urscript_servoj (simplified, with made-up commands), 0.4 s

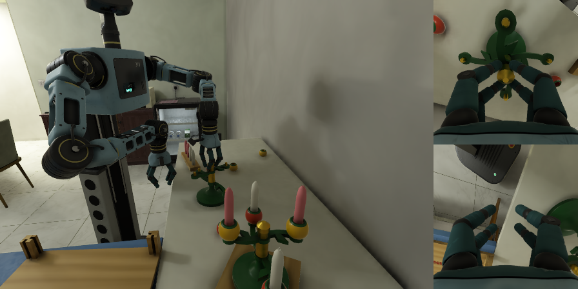R joints 23 43 -72 129 35 -93 41, 253 -112 97, -1 0 -100, 81 58 -1, 30, tips 19 -23 131, 19 23 131, -19 23 131, -19 -23 131. L joints 77 5 -100 78 -101 76 -150, 442 -49 158, 0 -1 -100, -70 71 -1, 10, tips 19 13 130, 19 -13 130, -19 -8 129, -19 14 131. Torso joints 835. Base. Camera 635 -799 532, -20 91 -35, 98 21 -2
right: servoj([0.4022, 0.7525, -1.2585, 2.2530, 0.6062, -1.6263, 0.7105])
right: rq_move(187)
right: set_thumb([0.019, -0.023, 0.131])
right: set_index([0.019, 0.023, 0.131])
right: set_middle([-0.019, 0.023, 0.131])
right: set_ring([-0.019, -0.023, 0.131])
left: servoj([1.3442, 0.0817, -1.7511, 1.3535, -1.7576, 1.3235, -2.6225])
left: rq_move(233)
left: set_thumb([0.019, 0.013, 0.130])
left: set_index([0.019, -0.013, 0.130])
left: set_middle([-0.019, -0.008, 0.129])
left: set_ring([-0.019, 0.014, 0.131])
set_torso([0.835])
set_base([0.000, 0.000, 0.0000])

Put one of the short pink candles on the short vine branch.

right: servoj([0.4025, 0.7517, -1.2585, 2.2515, 0.6065, -1.6262, 0.7100])
right: set_index([0.019, 0.023, 0.132])
right: set_middle([-0.019, 0.024, 0.131])
left: servoj([1.4432, 0.1370, -1.6761, 1.4205, -1.6812, 1.4220, -2.5820])
left: rq_move(197)
left: set_thumb([0.019, 0.021, 0.131])
left: set_index([0.019, -0.022, 0.131])
left: set_middle([-0.019, -0.021, 0.131])
left: set_ring([-0.019, 0.021, 0.131])
set_base([0.000, 0.000, 0.0002])
